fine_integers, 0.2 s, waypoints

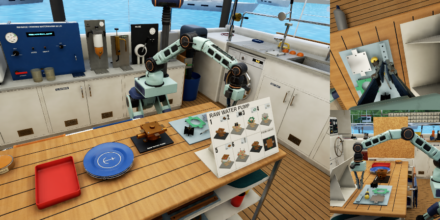R 625 200 105, -1 0 -100, 100 3 -1, 8. Base. Camera 1385 -662 745, -75 43 -50, 47 88 5
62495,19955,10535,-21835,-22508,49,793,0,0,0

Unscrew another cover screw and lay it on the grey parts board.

62594,20172,7475,-22084,-22336,-127,13,-8,5,0
